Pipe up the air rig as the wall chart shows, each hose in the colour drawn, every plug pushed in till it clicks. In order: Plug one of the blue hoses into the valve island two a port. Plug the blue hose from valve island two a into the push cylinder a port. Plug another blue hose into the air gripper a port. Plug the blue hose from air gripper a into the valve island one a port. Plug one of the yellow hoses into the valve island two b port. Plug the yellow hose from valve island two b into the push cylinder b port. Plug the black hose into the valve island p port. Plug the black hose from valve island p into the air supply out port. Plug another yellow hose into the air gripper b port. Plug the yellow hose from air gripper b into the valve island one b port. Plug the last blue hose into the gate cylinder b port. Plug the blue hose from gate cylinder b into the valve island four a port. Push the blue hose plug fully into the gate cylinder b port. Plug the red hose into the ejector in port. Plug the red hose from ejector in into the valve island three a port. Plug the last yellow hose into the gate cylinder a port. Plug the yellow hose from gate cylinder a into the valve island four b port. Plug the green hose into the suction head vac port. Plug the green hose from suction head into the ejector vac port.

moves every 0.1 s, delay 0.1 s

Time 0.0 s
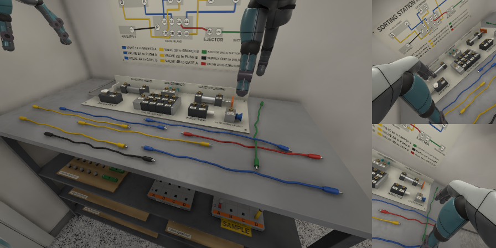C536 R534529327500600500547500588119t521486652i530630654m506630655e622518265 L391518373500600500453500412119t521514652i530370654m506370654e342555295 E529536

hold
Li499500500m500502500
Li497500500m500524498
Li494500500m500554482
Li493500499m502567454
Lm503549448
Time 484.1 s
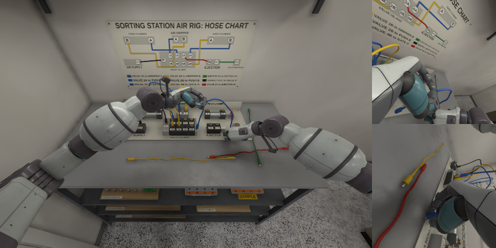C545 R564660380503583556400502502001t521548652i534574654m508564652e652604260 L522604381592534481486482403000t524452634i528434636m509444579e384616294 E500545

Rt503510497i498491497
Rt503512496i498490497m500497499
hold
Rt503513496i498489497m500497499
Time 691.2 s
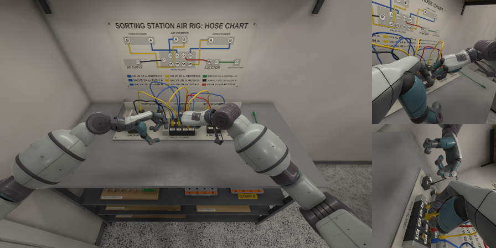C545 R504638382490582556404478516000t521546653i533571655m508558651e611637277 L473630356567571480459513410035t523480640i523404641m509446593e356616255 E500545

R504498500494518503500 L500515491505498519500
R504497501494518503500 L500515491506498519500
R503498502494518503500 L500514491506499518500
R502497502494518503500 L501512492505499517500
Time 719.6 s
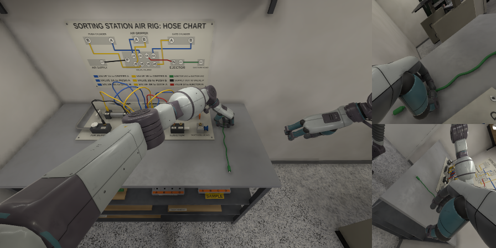C545 R620621349505593535400502508045t521526653i533591655m509591654e674542228 L558671410505600499401505512000t525453633i528435635m509446586e467592330 E500545

L495463491497497498500i504521485m500500496e465488508
L493467485494494496500m500500497e463494505
L492473483490490495500m500499497e461500502
L493475482488487494500e460503500
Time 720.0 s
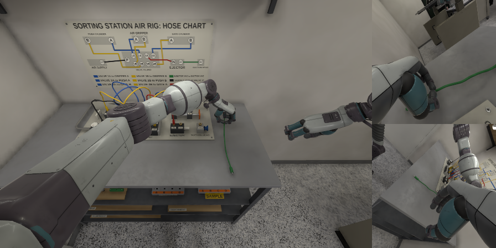C545 R620621349505593535400502508045t521526653i533591655m509591654e674542228 L557659406507600496401507507000t524453633i528435635m509446581e454588333 E500545

L491476479487486493500m500498498e456505497
L490473476487486492500e454504495
L489471474487486492500e454502494
L489472473486486493500
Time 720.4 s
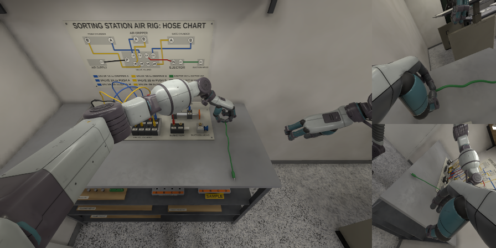C545 R620621349505593536400502508045t521526653i533591655m509591654e673542227 L554648397518597483402516486000t524453633i528435635m509444578e435588332 E500545

L489473474486485493500
L490472475487485493500
L490473474487486493500
L490473473487486492500e462495489
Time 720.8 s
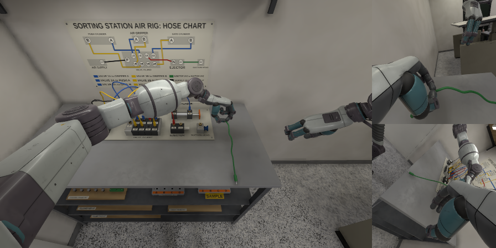C545 R620621349505593536400502508045t521526653i533591655m509591654e674542228 L551636385532590471410520463000t524453633i528435635m509444578e417588328 E500545

L490473473487486492500
L489472474487486493500
L489474474487486493500
L487476475487486493500
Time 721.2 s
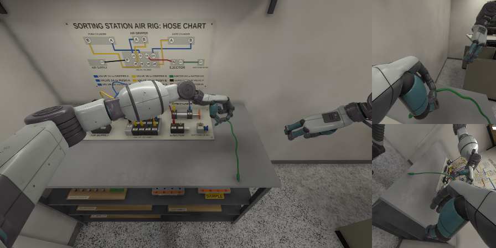C545 R620621349505593535400502508045t521526653i533591655m509591654e674542228 L548624374548580464422521442000t524453633i528435635m509444578e402585324 E500545

L482479476486486493500e463486485
R498501500 L475483478486486493500e460486482
R486503503 L465488481487486493500e456490475
R472507505 L456494483487486493500e453495468
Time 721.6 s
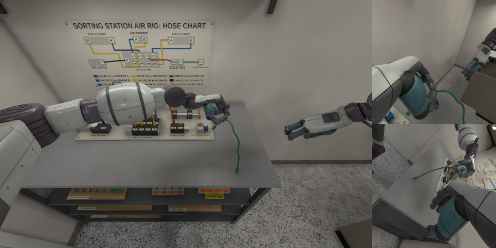C545 R619621349505593535400502508045t521526653i533591655m509591654e674542228 L541614364563568462438515423000t524453633i528435635m509444578e386579318 E500545

R461509508 L451497485487486493500e452496463
R456511509 L450499486487486493500e454497460
R453512510 L451499486487487493500e456497458
R451512510501500500500 L451498486487487493500
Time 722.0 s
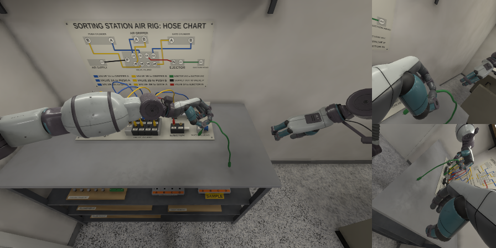C545 R605625352505593535400502508045t521526653i533591655m509591654e673557233 L522612358577555466456506410000t524453633i528435635m509444578e367576303 E500545

R451513510 L451499485487486494500
R451512510 L452499485487486494500
R450512510 L456501489487486493500
R450512510501499500500e481538529 L462506496488487493500
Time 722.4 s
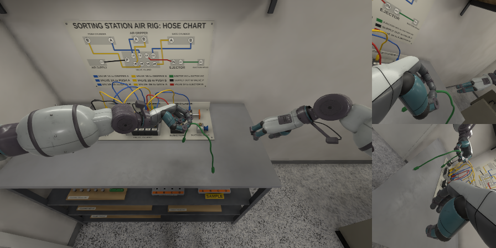C545 R585630356505593536400502508045t521526653i533591655m509591654e668577243 L502610352587542474475492403000t524453633i528435635m509444578e350575283 E500545

R453513510e480533529 L470515512492492496500
R455512510 L477522527e499502497
R458513509 L484527536e507518505
R461511509 L489528537500500500500
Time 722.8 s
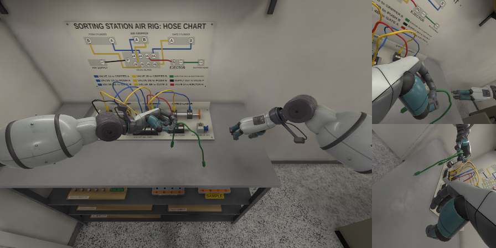C545 R565635361505593536400502507045t521526653i533591655m509591654e660593256 L489615357592533481487483402000t524453633i528435635m509444578e345575274 E500545

R466507507 L492523532
R472505504501500501500 L494518526
R483504502 L497511515
L499505505
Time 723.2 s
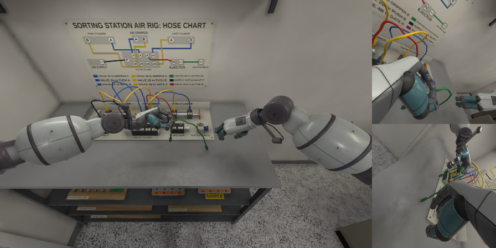C545 R551638363505593536400502508045t521526653i533591655m509591654e652602264 L485625369592533481486482403000t524453633i528435635m509444578e349585275 E500545

hold
R501500499 L500500499500499500500
hold
hold
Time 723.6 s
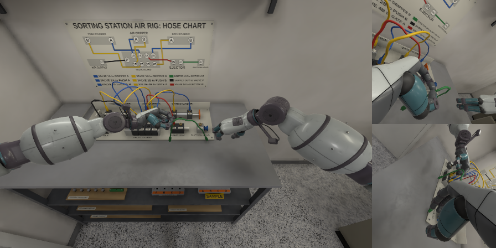C545 R549639363504593537400502508045t521526653i533591655m509591654e650603265 L485626371592533481487483402000t524453633i528435635m509444578e350587276 E500545

hold
hold
hold
L500500500
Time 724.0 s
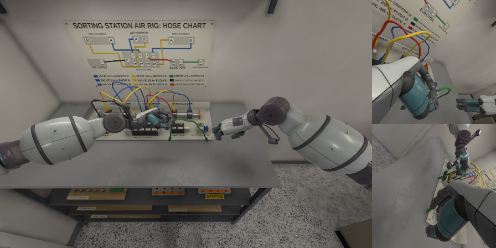C545 R549639363504593537400501508045t521526653i533591655m509591654e651603265 L485626370593533482487483402000t524453633i528435635m509444578e350586276 E500545

hold
hold
R492505500503499496500
R484509501506498492500
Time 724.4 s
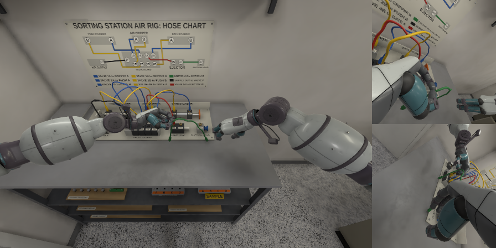C545 R549639363504593537400501508045t521526653i533591655m509591654e651603265 L485626371593533482487483402000t524453633i528435635m509444578e350586276 E500545

R476513501509497489500
R474513501510497488500
R472515501511496487500
R474515502511496487500
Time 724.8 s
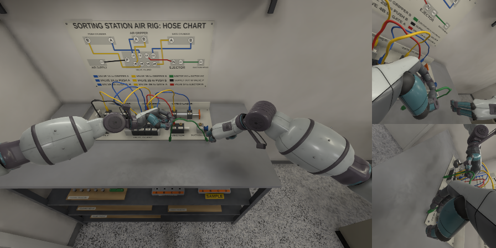C545 R542643364515587547401514505045t521526653i533591655m509591654e645608270 L485626371593533482487483402000t524453633i528435635m509444578e350586276 E500545

R476517506510497488500
R479518510509498490500
R484520516505498494500
R489521520
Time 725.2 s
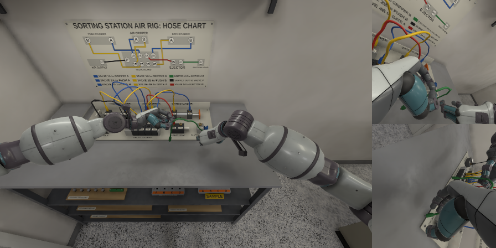C545 R532650367527576559405530504045t521526653i533591655m509591654e635616276 L485626371593533482487483402000t524453633i528435635m509444578e350586276 E500545

R494520522
R496518519
R497512515
R498509511
